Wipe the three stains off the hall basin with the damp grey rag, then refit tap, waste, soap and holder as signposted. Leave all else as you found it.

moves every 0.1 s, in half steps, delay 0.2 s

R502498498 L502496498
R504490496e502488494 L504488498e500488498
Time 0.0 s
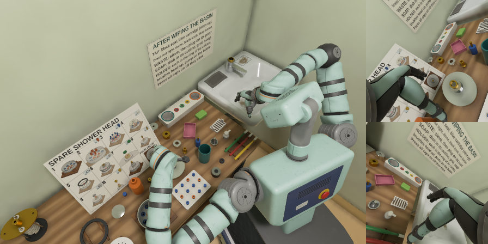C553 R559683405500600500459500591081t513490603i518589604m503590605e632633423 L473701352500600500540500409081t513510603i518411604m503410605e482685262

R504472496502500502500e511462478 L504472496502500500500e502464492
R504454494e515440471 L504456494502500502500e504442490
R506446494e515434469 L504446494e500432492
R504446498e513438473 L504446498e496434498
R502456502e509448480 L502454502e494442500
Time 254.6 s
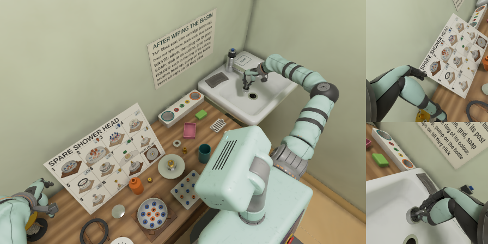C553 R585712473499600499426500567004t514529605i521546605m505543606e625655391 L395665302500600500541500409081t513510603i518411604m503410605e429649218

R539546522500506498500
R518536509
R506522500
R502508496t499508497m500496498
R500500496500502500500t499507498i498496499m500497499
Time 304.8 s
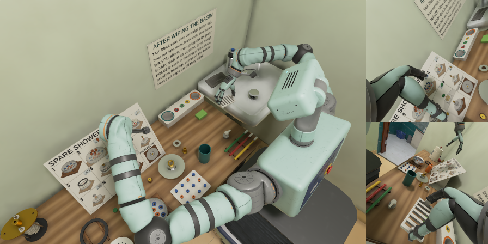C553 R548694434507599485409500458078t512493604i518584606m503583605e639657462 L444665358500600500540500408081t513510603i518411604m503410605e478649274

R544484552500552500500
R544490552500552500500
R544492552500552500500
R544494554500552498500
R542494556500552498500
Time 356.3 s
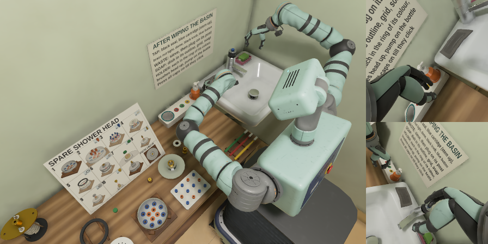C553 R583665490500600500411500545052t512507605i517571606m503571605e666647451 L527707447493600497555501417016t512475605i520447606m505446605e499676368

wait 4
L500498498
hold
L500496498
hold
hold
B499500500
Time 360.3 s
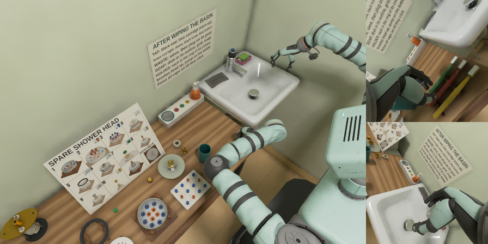C553 R605665449500600500411500545052t512507605i517571606m503571605e688647410 L566725385489599490569500427017t513475604i520446606m505446605e524677330

L502508494
L500500496500500500500
L500496498
hold
hold
hold
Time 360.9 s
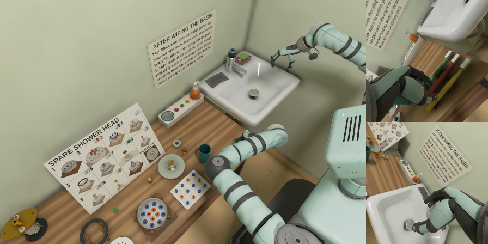C553 R605665449500600500411500545052t512507605i517571606m503571605e688647410 L567728384489599489569500427017t513475604i520446606m505446605e525678330

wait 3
L502514496
L502530496
L502534498e506538494
L500532498
L500524496
L500514496
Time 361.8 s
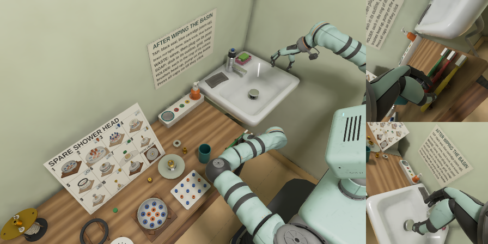C553 R605665449500600500411500545052t512507605i517571606m503571605e688647410 L567735384489599489569500427017t513475604i520446606m505446605e526685330

L500506498
hold
hold
hold
hold
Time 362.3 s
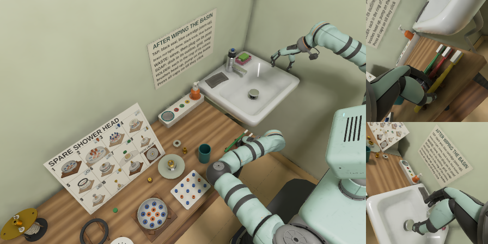C553 R605665449500600500411500545052t512507605i517571606m503571605e688647410 L567738384489599490569500427017t513475604i520446606m505446605e526686329

Lt500495500i500506500m500505500
hold
Lt500495500i500506500m500505500
Li500505500m500499500
Lt500496499i499503499m500501499
Lt501492497i499504498m500503498
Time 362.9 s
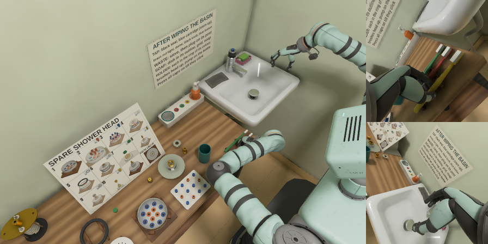C553 R605665449500600500411500545052t512507605i517571606m503571605e688647410 L567738384489599489569500427009t513472605i521451606m505450605e526687329

Lt501489496i498505497m500505498
hold
Lt501490497i499507498m500505498
hold
hold
L500474496
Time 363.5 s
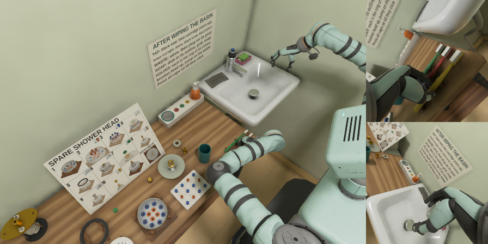C553 R605665449500600500411500545052t512507605i517571606m503571605e688647410 L567738384489599489569500427007t513471604i520451606m506451605e526687329

L498450500502500498500
L488438507510500492500
L477434517517498485500
L469440529525498475500
L460452536531498469500
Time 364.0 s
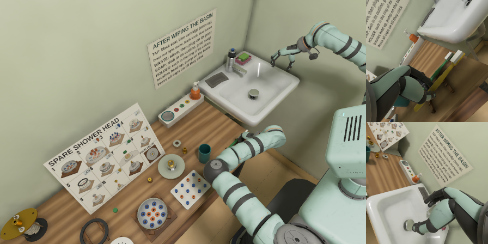C553 R605665449500600500411500545052t512507605i517571606m503571605e688647410 L565726386495600496569501428007t513471604i520451606m506451605e521681328

L454464538535498468500
L454472540538498466500
L456480540535498468500
L458484536533498469500
L467488531529498475500
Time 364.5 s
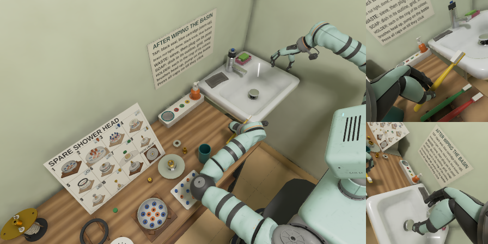C553 R605665449500600500411500545052t512507605i517571606m503571605e688647409 L555717397523594524571501429007t513471604i520451606m506451605e512688317

L475492523523498481500
L483496513517498487500
L490498506508498492500
L496496502504500496500
L500496498
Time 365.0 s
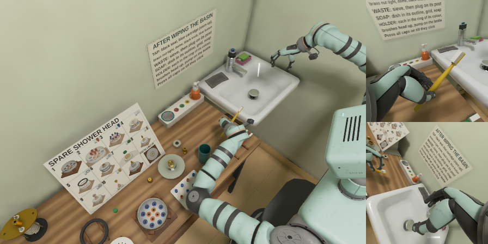C553 R605665449500600500411500545052t512507605i517571606m503571605e688647409 L548715405539582543572502431007t513471604i520451606m506451605e508695309

hold
hold
Lt502489497 B501500500
B508498500
B521495501
B535491502
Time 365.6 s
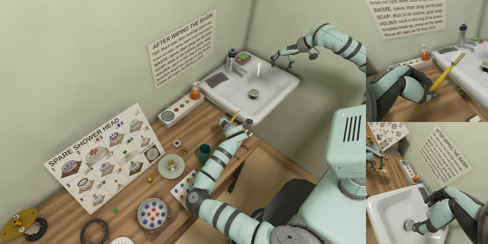C553 R605665449500600500411500545052t512507605i517571606m503571605e687647411 L548715406539581544572503431007t513471604i520451606m506451605e507696309

B544489502
B547488502
B543489502
B534492502
B521495501
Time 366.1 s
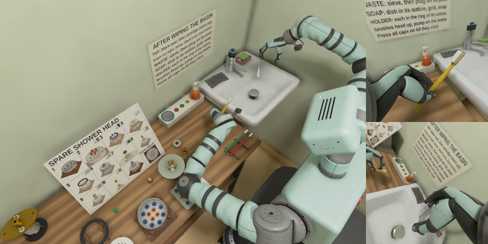C553 R592666470500600499411501545052t512507605i517571606m503571605e675648431 L535716426540581544573502431007t513471604i520451606m506451605e496696329

hold
hold
hold
hold
hold
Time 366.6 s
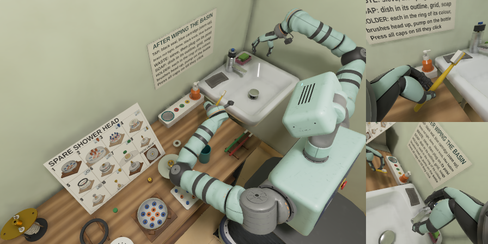C553 R589665474500600500410500544052t512507605i517571606m503571605e673647436 L532715430539581544573503431007t513471604i520451606m506451605e493696333

hold
hold
hold
hold
hold
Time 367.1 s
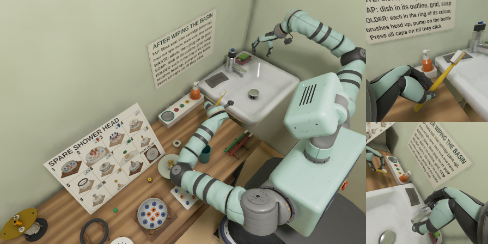C553 R589665475500600500410500544052t512507605i517571606m503571605e672647436 L532715431539581544573502431007t513471604i520451606m506451605e493696333

L490494506504500496500
L477490513510500490500
L461486522519498483500t503489497m499505499
L449482532525498477500
L438480539529498473500
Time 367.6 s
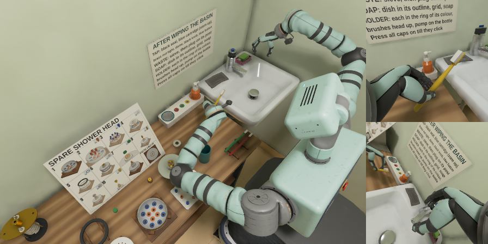C553 R589665475500600500410500544052t512507605i517571606m503571605e672647436 L529714433543576548573502432007t513471605i520451606m506451605e492698331

L432480545531498471500
L430480547533498471500
L432480547533496471500e505496512
L436484547531496471500e505484522
L442486544529498471500e505470530
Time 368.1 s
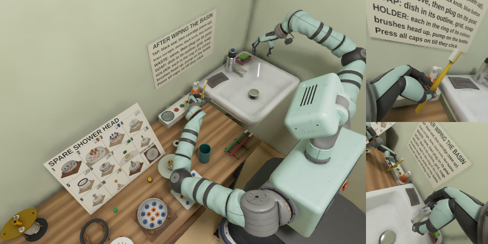C553 R589665475500600500410500545052t512507605i517571606m503571605e672647436 L512708447559547566574501433007t514471605i520451606m505451605e493700329

L452490534525498477500e501450534
L465494524519498485500e496416540
L471498515512496491500e498422536
L478498503506496494500e505458524
L490500500
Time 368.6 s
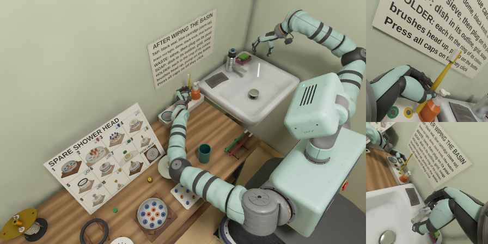C553 R589665475500600500410500545052t512507605i517571606m503571605e672647436 L500706457565519574575500434007t514471605i520451606m505452605e492688336

hold
L504498494500500500500t501489496m500504498
L504496494
hold
hold
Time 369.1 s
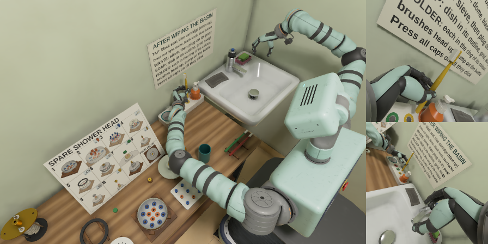C553 R589665475500600500410500544052t512507605i517571606m503571605e672647436 L497706458564515575576500435007t513471605i520451606m505451605e493683339

hold
hold
L506496494
hold
L504494494
hold
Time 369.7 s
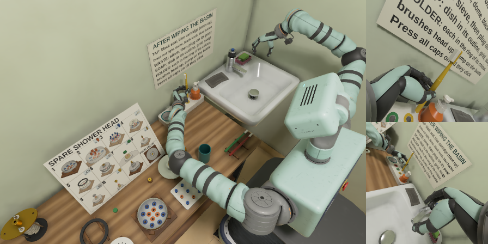C553 R589665475500600500410500544052t512507605i517571606m503571605e672647436 L497706458564516575576500435007t513471604i520451606m506451605e493683339

hold
hold
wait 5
L502510494498500504500
L500526494496500508500
L502530494496500508500
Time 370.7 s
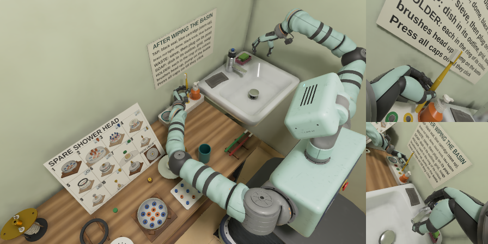C553 R589665475500600500410500545052t512507605i517571606m503571605e672647436 L497707458564517575576501435007t513471604i520451606m506451605e493683339

L502528494496500508500
L502522494
L502516494
L502508494
hold
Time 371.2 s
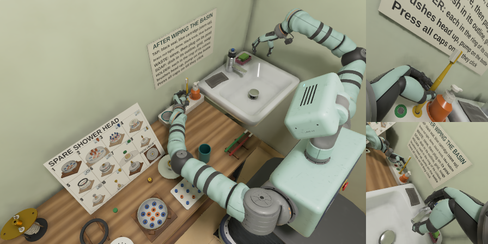C553 R589665475500600500410500544052t512507605i517571606m503571605e672647436 L497715458563522574576503435007t513471604i520451606m506451605e495685340

hold
hold
L502508496
L502520496
L502524494
L502522494
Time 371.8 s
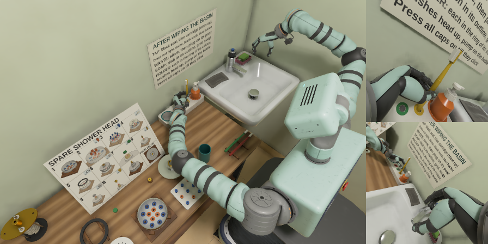C553 R589665475500600500410500545052t512507605i517571606m503571605e672647436 L497717458563522574576503435007t513471604i520451606m506451605e495686341

L502516496
L500510496
hold
hold
hold
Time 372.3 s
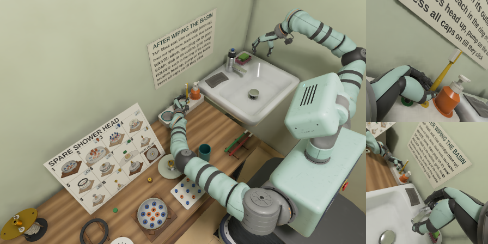C553 R589665475500600500410500544052t512507605i517571606m503571605e672647436 L497724458563522574576503435007t513471604i520451606m506451605e498688343

hold
L502496494t500492497i499505498m499504498
Lt500497499i500502499m500501499
Lt500501500i500499500m500499500
Li500498500m500498500
Lt500502500i500498500m500498500
Lt500502500i500498500m500497500
Lt500506500i500494500m500494500
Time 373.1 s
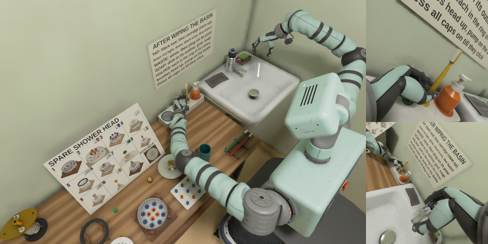C553 R589665475500600500410500545052t512507605i517571606m503571605e672647436 L497724458563522574576503435010t513473605i521449606m505450605e498688343

Li499493500m500494500
hold
hold
Lm500499500
hold
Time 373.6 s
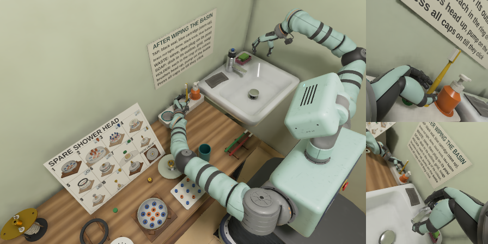C553 R589665475500600500410500544052t512507605i517571606m503571605e672647436 L497724458563522574576503435023t513478605i520442606m505443605e498688343

Li500501500
hold
hold
hold
hold
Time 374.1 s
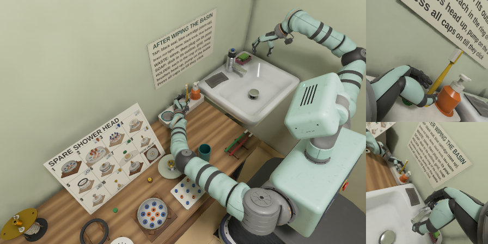C553 R589665475500600500410500545052t512507605i517571606m503571605e672647436 L497724458563522574576503435024t513479604i520443606m506442605e498688343

hold
hold
hold
hold
hold
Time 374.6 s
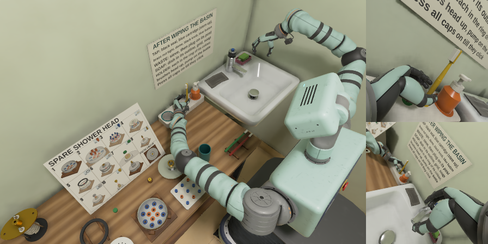C553 R589665475500600500410500545052t512507605i517571606m503571605e672647436 L497724458563522574576503435023t513479604i520443606m506442605e498688343

hold
hold
hold
hold
hold
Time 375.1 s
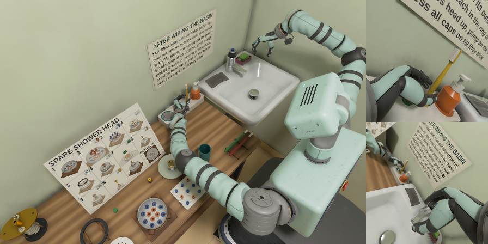C553 R589665475500600500410500545052t512507605i517571606m503571605e672647436 L497724458563522574576503435023t513479604i520443606m506442605e498688343

hold
hold
hold
hold
L493482480t500497500i500503500m500503500
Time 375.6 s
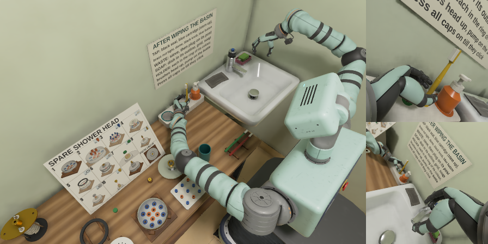C553 R589665475500600500410500544052t512507605i517571606m503571605e672647436 L497724458563522574576503435023t513479604i520443606m506442605e498688343

L486468461498500502500i500503499m500502499
L494464444488502507500t500492499i500505499m500504499
L515462431479506513500t500499500i500501500m500501500
L533464425473508521500t500497499i500502500m500502500
L545472424469508527500t500502500i500499500m500500501
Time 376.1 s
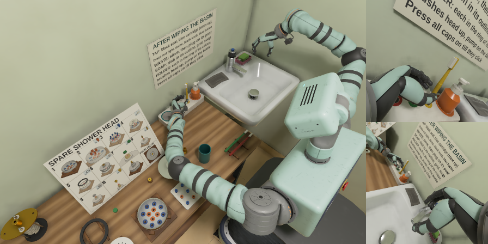C553 R589665475500600500410500544052t512507605i517571606m503571605e672647436 L495718450563530572575501434015t513474604i520447605m505446604e489694328

L557484432465508526500e473476467
L565492441463508526500
L569500443461510526500
L570502447461510526500
L572504449461508526500
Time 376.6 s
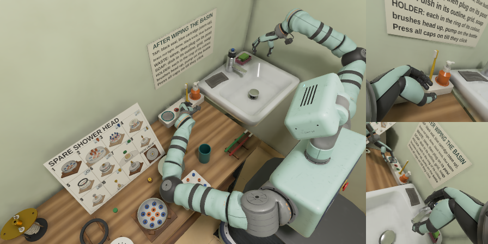C553 R589665475500600500410500544052t512507605i517571606m503571605e672647436 L508715431555564553571498430017t513475604i520446605m506446605e483691319

L572506449463508526500
L572508449463508526500
L574508451461508528500
L574508451461508528500e527440565
L574510451461508526500
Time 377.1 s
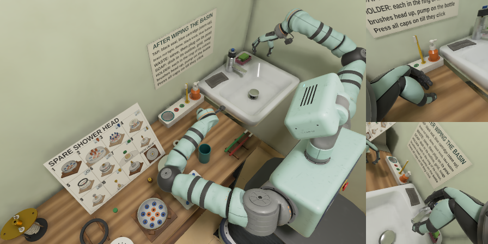C553 R589665475500600500410500544052t512507605i517571606m503571605e672647436 L525717418540588526568491427017t513475604i520446605m506446606e484682325

L574512451461508526500
L572514451461508526500e559432577
L570514453461508526500
L566516455465506524500
L554518462471504521500
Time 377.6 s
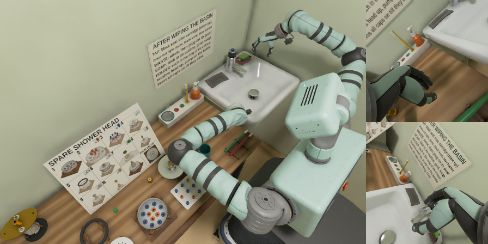C553 R589665475500600500410500545052t512507605i517571606m503571605e672647436 L546722402514598487565481427017t513475604i520446605m506446606e498662348

L539518472479504515500
L523516483488502509500
L508514490494500504500
L502506496
hold
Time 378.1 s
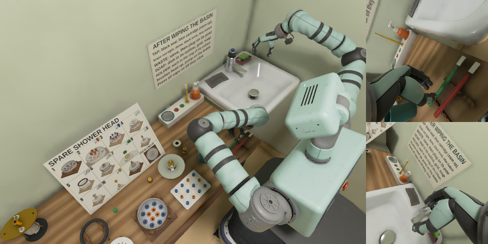C553 R589665475500600500410500544052t512507605i517571606m503571605e672647436 L557727394498594467566476429017t513475604i520446605m506446606e511658357

hold
L500498496
hold
hold
hold
hold
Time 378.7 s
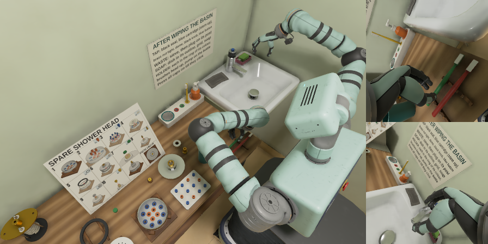C553 R589665475500600500410500544052t512507605i517571606m503571605e672647436 L557728394499594466566476429017t513475604i520446605m506446606e511658357

hold
hold
hold
L498498500
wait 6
L498512500
L496530500500498500500e500534502
L498536500e500540502
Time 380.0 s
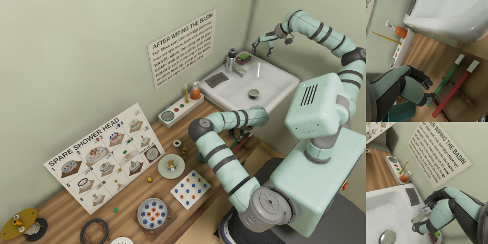C553 R589665475500600500410500545052t512507605i517571606m503571605e672647436 L557728394498594466566476429017t513475604i520446605m506446606e511659357

L500532498
L500524496
L500514498
L500506498
hold
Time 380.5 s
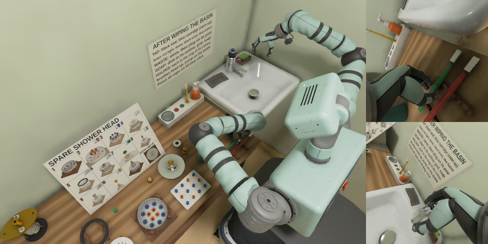C553 R589665475500600500410500544052t512507605i517571606m503571605e672647436 L556737395499594466567475430017t513475604i520446605m506446606e511666357

hold
hold
Lt500496500i500504500m500506499
hold
Li500504500m500505500
Lt500497500i500504500m500504500
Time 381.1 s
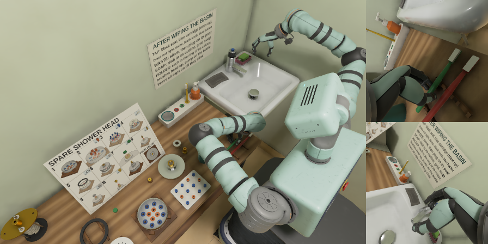C553 R589665475500600500410500544052t512507605i517571606m503571605e672647436 L556738395499594466567476430013t513474604i520448605m506449605e511666357

Lt500501500i500504500m500499500
Lt499500500i500500499m500501500
Lt500495499i500501499m500503499
Lt501490497i499503499m499505498
Lt501489497i499504499m499505498
Li499505499
